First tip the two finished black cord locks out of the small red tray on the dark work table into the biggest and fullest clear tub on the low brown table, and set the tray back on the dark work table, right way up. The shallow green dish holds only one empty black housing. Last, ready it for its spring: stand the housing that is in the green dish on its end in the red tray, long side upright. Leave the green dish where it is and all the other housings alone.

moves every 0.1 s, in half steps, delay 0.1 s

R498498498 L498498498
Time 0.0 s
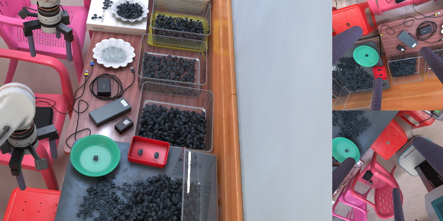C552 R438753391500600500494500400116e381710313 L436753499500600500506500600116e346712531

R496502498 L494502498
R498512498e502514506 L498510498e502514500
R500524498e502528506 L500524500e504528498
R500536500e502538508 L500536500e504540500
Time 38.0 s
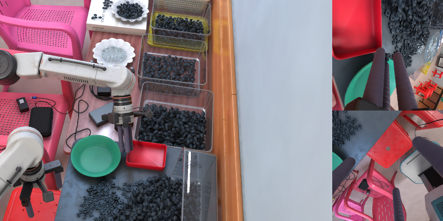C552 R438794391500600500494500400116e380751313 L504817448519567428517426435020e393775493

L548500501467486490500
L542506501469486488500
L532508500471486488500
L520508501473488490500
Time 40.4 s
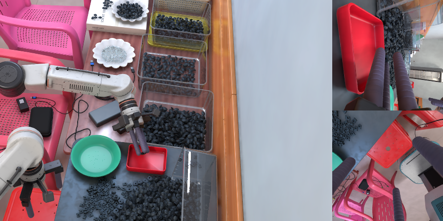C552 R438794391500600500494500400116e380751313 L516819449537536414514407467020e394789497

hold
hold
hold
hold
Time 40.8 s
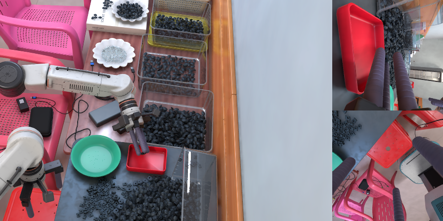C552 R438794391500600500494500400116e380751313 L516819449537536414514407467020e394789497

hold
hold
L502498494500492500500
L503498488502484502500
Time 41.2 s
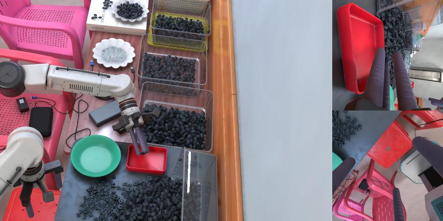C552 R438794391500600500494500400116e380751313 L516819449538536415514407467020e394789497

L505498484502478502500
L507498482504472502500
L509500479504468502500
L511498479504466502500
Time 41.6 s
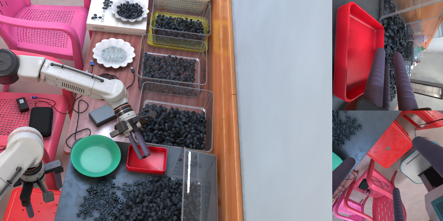C552 R438794391500600500494500400116e380751313 L518820445552538424522408468020e389783505

L509498481504470502500
L505496488502476502500
L502498494500486502500
hold
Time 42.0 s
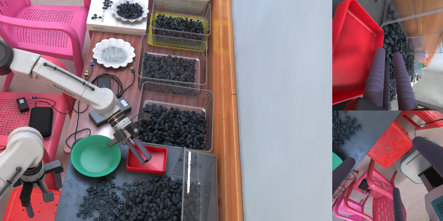C552 R437794391500600500494500400116e380751313 L520820442566540437529409472020e385774507

hold
hold
hold
hold
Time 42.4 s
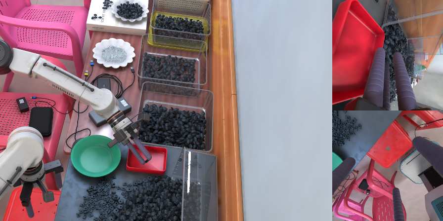C552 R438794391500600500494500400116e380751313 L520820442566541437530409472020e385774507

hold
hold
hold
hold
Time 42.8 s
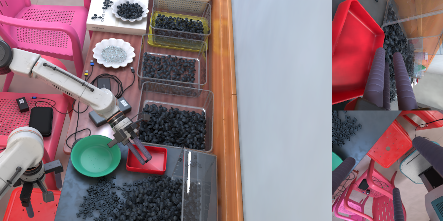C552 R438794391500600500494500400116e380751313 L520820442566540437530409472020e385774507

hold
hold
hold
hold
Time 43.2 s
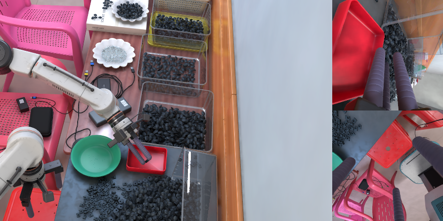C552 R438794391500600500494500400116e380751313 L520820442566540437530409472020e385774507

hold
hold
hold
hold
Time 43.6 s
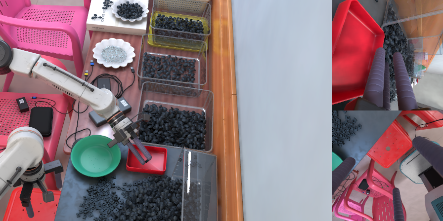C552 R438794391500600500494500400116e380751313 L520820442566540437530409472020e385774507

hold
hold
hold
hold
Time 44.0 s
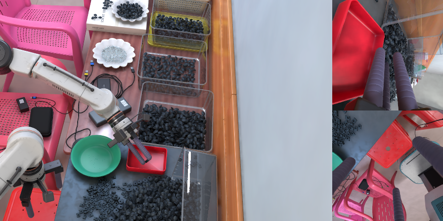C552 R438794391500600500494500400116e380751313 L520820442566540437530409472020e385774507

hold
hold
hold
L504508496502496498500
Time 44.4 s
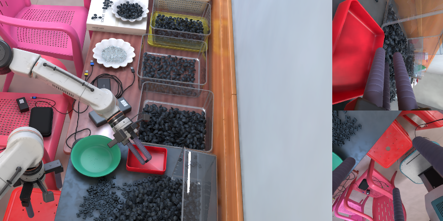C552 R438794391500600500494500400116e380751313 L520820442566540437530409472020e385774507

L506520494502494498500
L504528494500494500500
L502530496500496500500
L500524498
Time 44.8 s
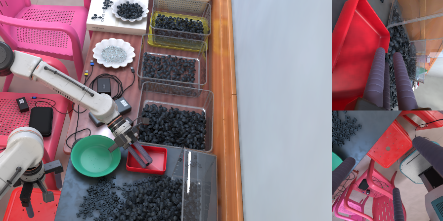C552 R438794391500600500494500400116e380751313 L521825441569540439530409473020e386775507

L500516498
L498510498
L498506498
L496504500
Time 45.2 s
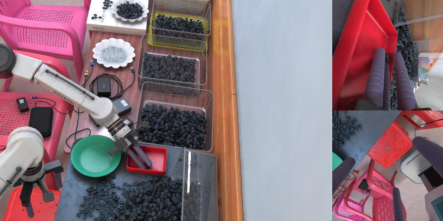C552 R438794391500600500494500400116e380751313 L521829441569540440530409473020e386778507

L496504502
L494504502
L494506502
hold
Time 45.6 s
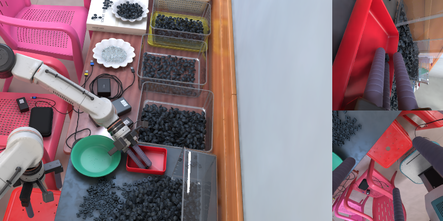C552 R437794391500600500494500400116e380751313 L521829441569540440530408473020e386779508

hold
hold
hold
hold
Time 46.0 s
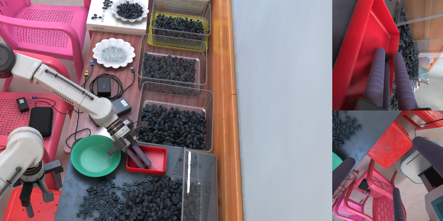C552 R437794391500600500494500400116e380751313 L521830442569540440530408473020e386779508

hold
L498500498
L498498498
hold
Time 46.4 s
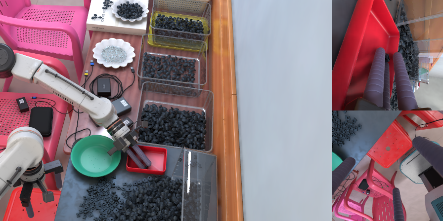C552 R438794391500600500494500400116e380751313 L521830442569540440530408473020e386779508

L498496498502500500505
hold
L498496500500500500500
L498498500
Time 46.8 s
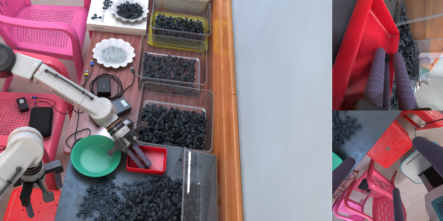C552 R438794391500600500494500400116e380751313 L521829441569541440530409473024e386778508

hold
L498496500
L496492500
L492482504
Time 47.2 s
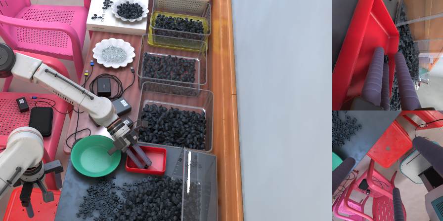C552 R438794391500600500494500400116e380751313 L521829442569541440530409473025e386778508

L487472509
L479460513
L473450518
L470440526
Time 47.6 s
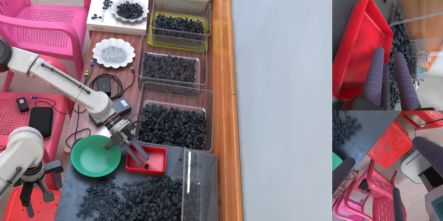C552 R438794391500600500494500400116e380751313 L517823444569540440530409473025e383774510

L466436526
L471446522
L479462513500500500515
L488482507
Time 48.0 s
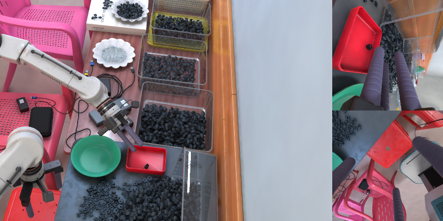C552 R437794391500600500494500400116e380751313 L511811450569540440530408473025e375766516

hold
hold
hold
L498496498
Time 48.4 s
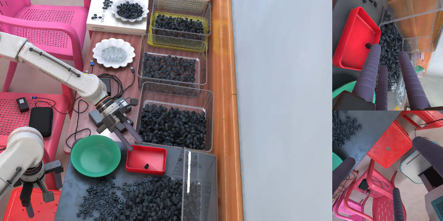C552 R438794391500600500494500400116e380751313 L510810451569540440530409473040e374765516

hold
hold
hold
hold
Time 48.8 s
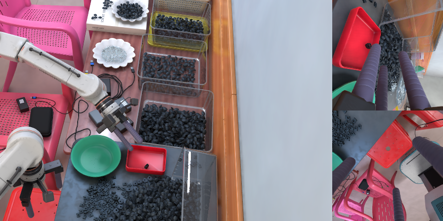C552 R438794391500600500494500400116e380751313 L510810451569540440530409473040e374765516

hold
hold
hold
hold
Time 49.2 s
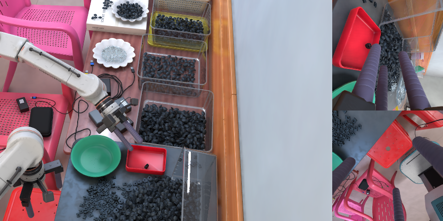C552 R438794391500600500494500400116e380751313 L510810451569540440530409473040e374765516

hold
hold
hold
hold
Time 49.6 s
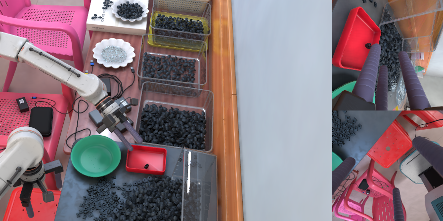C552 R438794391500600500494500400116e380751313 L510810451569540440530409473040e374765516

hold
hold
hold
hold
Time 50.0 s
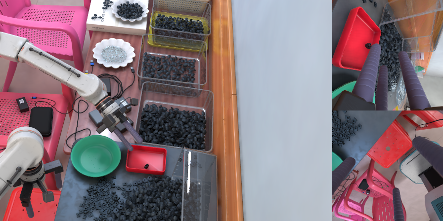C552 R438794391500600500494500400116e380751313 L510810451569540440530409473040e374765516

hold
hold
hold
hold
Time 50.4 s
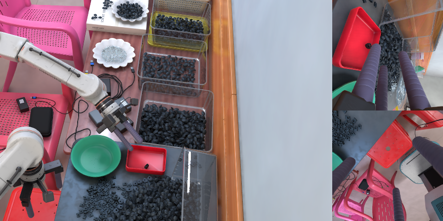C552 R438794391500600500494500400116e380751313 L510810451569540440530409473040e374765516

hold
hold
hold
hold
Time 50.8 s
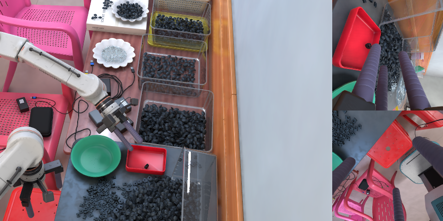C552 R438794391500600500494500400116e380751313 L510810451569540440530409473040e374765516

hold
hold
hold
hold
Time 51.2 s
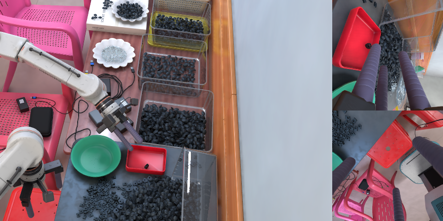C552 R438794391500600500494500400116e380751313 L510810451569540440530409473040e374765516

hold
hold
hold
hold
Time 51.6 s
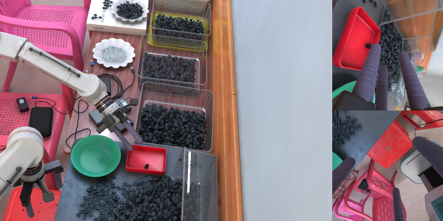C552 R438794391500600500494500400116e380751313 L510810451569540440530409473040e374765516

hold
hold
hold
hold
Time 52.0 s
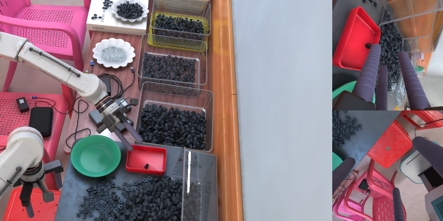C552 R438794391500600500494500400116e380751313 L510810451569540440530409473040e374765516

hold
hold
hold
hold
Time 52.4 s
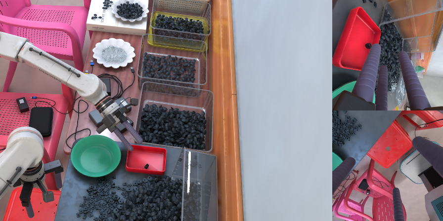C552 R438794391500600500494500400116e380751313 L510810451569540440530409473040e374765516

hold
hold
hold
hold
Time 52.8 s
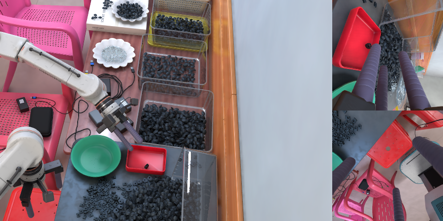C552 R438794391500600500494500400116e380751313 L510810451569540440530409473040e374765516

hold
hold
hold
hold
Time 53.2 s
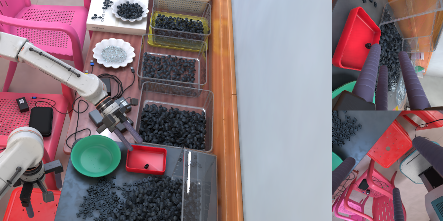C552 R438794391500600500494500400116e380751313 L510810451569540440530409473040e374765516

hold
hold
hold
hold
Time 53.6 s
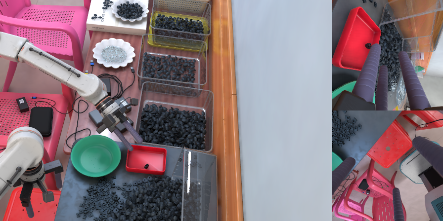C552 R438794391500600500494500400116e380751313 L510810451569540440530409473040e374765516

hold
hold
hold
hold
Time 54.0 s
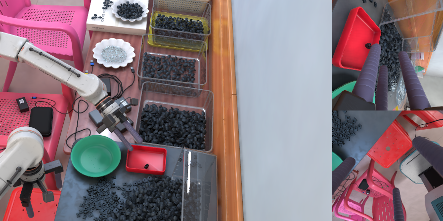C552 R438794391500600500494500400116e380751313 L510810451569540440530409473040e374765516

hold
hold
hold
hold
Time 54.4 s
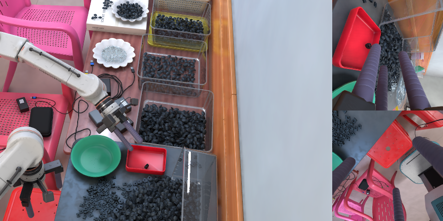C552 R438794391500600500494500400116e380751313 L510810451569540440530409473040e374765516

hold
hold
hold
hold
